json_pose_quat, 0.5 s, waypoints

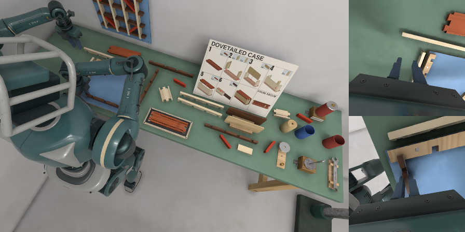R 268 138 908, 0 1 -100, 100 0 0, 11. L 490 299 984, 0 0 -100, 0 -100 0, 28. Base. Camera -62 -432 1783, 40 10 -91, 35 -94 6
{"right": {"position": [0.268, 0.138, 0.908], "rotation": [0.003, -0.706, -0.708, -0.004], "gripper": 0.011}, "left": {"position": [0.490, 0.299, 0.984], "rotation": [0.001, 1.000, 0.000, -0.001], "gripper": 0.028}, "base": [0.000, 0.000, 0.000]}

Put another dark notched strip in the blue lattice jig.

{"right": {"position": [0.268, 0.138, 0.914], "gripper": 0.022}}
